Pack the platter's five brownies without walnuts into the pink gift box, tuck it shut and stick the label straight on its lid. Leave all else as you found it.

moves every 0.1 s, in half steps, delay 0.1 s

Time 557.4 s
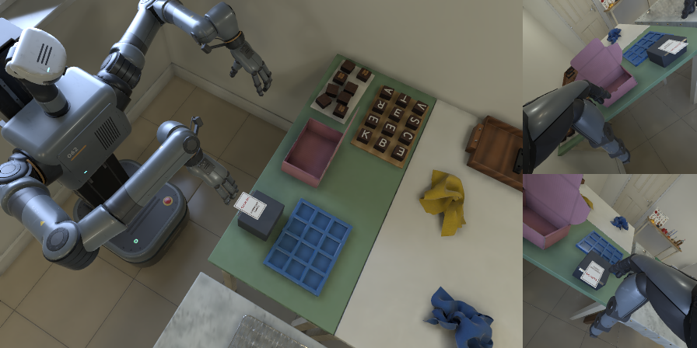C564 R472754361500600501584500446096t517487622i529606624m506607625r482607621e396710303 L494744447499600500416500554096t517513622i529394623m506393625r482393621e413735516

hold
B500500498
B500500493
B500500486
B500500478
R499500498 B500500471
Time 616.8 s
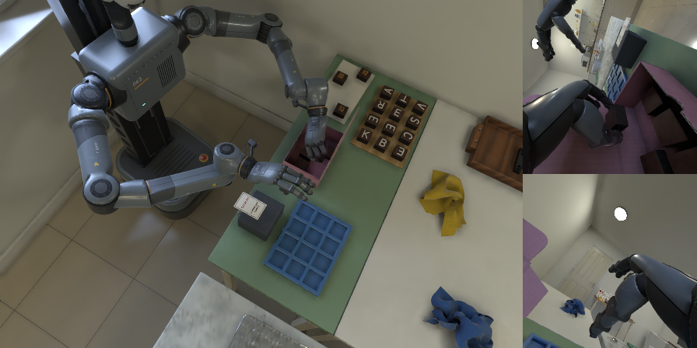C564 R528741350574551457543414474096t517487622i529606623m506607625r482607621e397737345 L558777399545582465538518591024t517485623i525432624m506456567r487458560e512755517

R499500498 L511570488499498502500
L507574494
L500560500
L499540502
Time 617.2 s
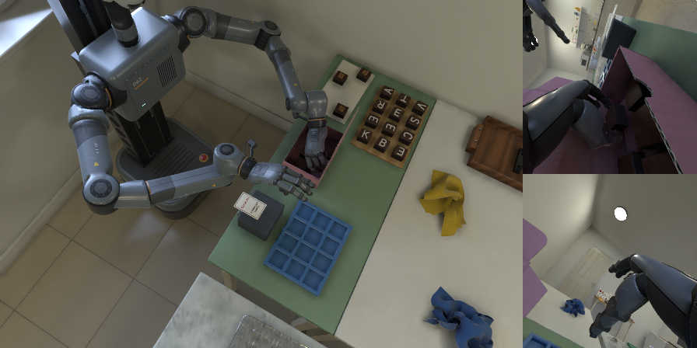C564 R528741349574551456543414474096t517487622i529606623m506607625r482607621e397737345 L560792397544583465537518591024t517485623i525432624m506456567r487458560e511761515

L498522501
L500512500
hold
hold
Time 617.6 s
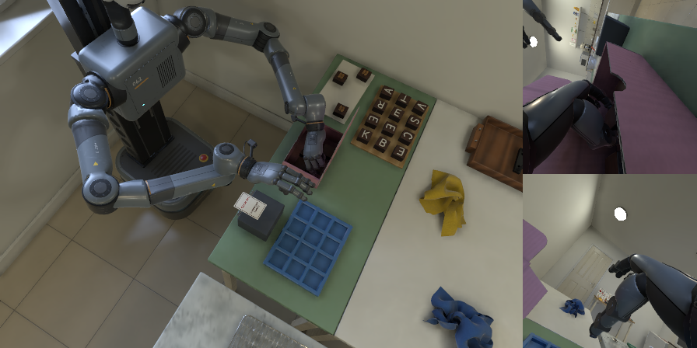C564 R527741349574551456543414474096t517487622i529606623m506607625r482607621e397737345 L560795397545582465537518591024t516485623i525432624m506456567r487458560e510762515

hold
L502502499t501498500i500502500
R506500507 L502498499t501500500i500501500
R529500535 L502486499t500501500i500499500
R553500566e571506527 L501472502t500502500i500499500
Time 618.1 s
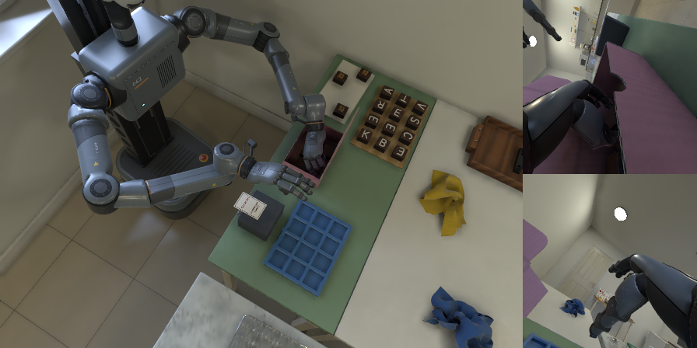C564 R529741351574551456543414474096t517487622i529606623m506607625r482607621e400738346 L560794397545583466537518591025t516485623i525431625m506456567r487458560e510761515

R564500583498500501500e584504538 L497448509497496503500t499502500i500498500
R565502587e582506545 L493432519493490506500t499503500i500497500
R563500586e577506550 L497438532488482510500t500508500i501488500m500500503r500501503
R562500582499498498500e575504555 L502460543483478513500t501505500i501488500m500500505r500501505
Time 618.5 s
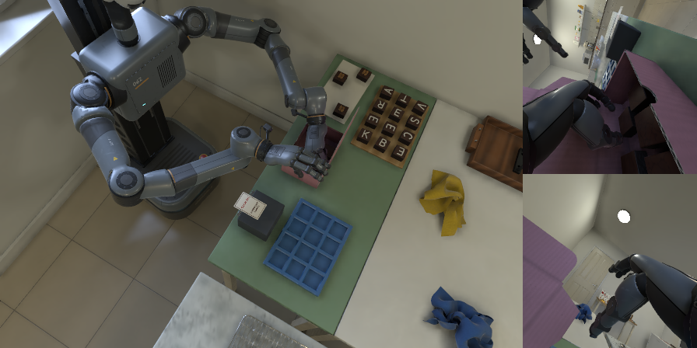C564 R543742368574551456544414475096t517487622i529606623m506607625r482607621e419739355 L559783400544583465531523592029t515488623i526428625m506456567r487458560e510758520

R562502582e572500560 L506474548479476514500t501502500m500500506r500501505
R562502582 L509482552480474516500t501498500m500500505r500500504
R561500580 L509484552482472516500
R558500575 L509484552481472514500
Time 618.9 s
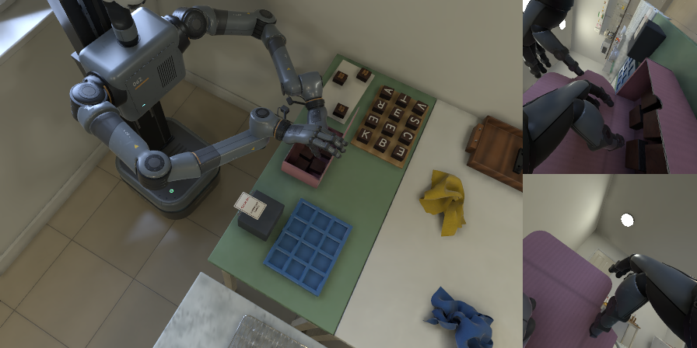C564 R557742386575550457543413475096t517487622i529606623m506607625r482607621e434740370 L560777410542582461509539592038t516491623i527418625m506456574r487460565e505760532

R535500548e533494549 L511484553479474514500
R511500517e511492516 L512486549481476514500e469518536
Re501500502 L506490527490484509500
L502496506497494503500
